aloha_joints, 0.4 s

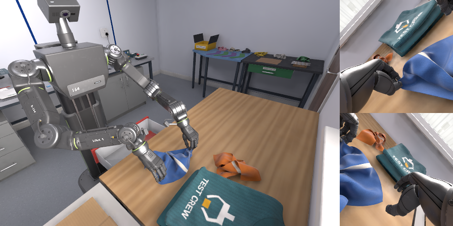R joints 50 12 -52 71 24 -67 36, 642 -45 859, 0 0 -100, 99 16 0, 44, tips 13 11 104, 18 68 105, 3 68 105, -11 68 102, -23 70 92. L joints 41 21 -36 72 26 -62 19, 652 175 833, 0 0 -100, -99 13 0, 0, tips 14 -36 102, 17 -49 105, 4 -48 105, -10 -43 102, -23 -45 92. Torso joints 740. Base. Camera 964 -322 1412, -55 64 -54, 77 64 -3
[0.722, 0.368, -0.636, 1.249, 0.457, -1.080, 0.333, 0.00, 0.014, -0.036, 0.102, 0.017, -0.049, 0.105, 0.004, -0.048, 0.105, -0.010, -0.043, 0.102, -0.023, -0.045, 0.092, 0.876, 0.214, -0.915, 1.238, 0.412, -1.168, 0.621, 0.54, 0.013, 0.011, 0.104, 0.018, 0.068, 0.105, 0.003, 0.068, 0.105, -0.011, 0.068, 0.102, -0.023, 0.070, 0.092, 0.740, 0.000, 0.000, 0.000]

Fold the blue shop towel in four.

[0.737, 0.386, -0.645, 1.222, 0.569, -1.042, 0.180, 0.01, 0.014, -0.047, 0.097, 0.017, -0.039, 0.101, 0.004, -0.045, 0.104, -0.010, -0.043, 0.102, -0.023, -0.045, 0.092, 0.861, 0.135, -0.940, 1.207, 0.228, -1.271, 0.912, 0.54, 0.013, 0.011, 0.104, 0.018, 0.068, 0.105, 0.003, 0.067, 0.105, -0.011, 0.067, 0.102, -0.023, 0.070, 0.092, 0.740, 0.000, 0.000, 0.000]
